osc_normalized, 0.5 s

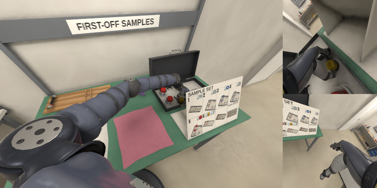R 387 -472 1225, 0 0 -100, 100 0 0, 96, tips 15 -12 123, 21 106 124, 4 106 125, -13 107 122, -28 104 102. L 705 32 889, 0 0 -100, -63 78 0, 50, tips 15 -14 124, 24 -79 125, 7 -79 125, -10 -41 64, -21 -39 57. Base. Head 32 46. Camera 119 42 1460, 59 36 -72, 52 -85 0

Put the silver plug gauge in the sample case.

[0.000, 0.000, 0.000, 0.000, 0.000, 0.000, -1.00, 0.000, 0.000, 0.000, 0.000, 0.000, 0.000, 0.000, 0.000, 0.000, 0.000, 0.000, 0.000, 0.000, 0.000, 0.000, 0.000, 0.011, 0.130, 0.000, 0.000, 0.000, -0.04, 0.000, 0.000, 0.000, 0.000, 0.000, 0.000, 0.000, 0.000, 0.000, 0.001, 0.004, 0.015, 0.000, 0.000, 0.000, 0.000, 0.000, 0.000, 0.000, 0.000]
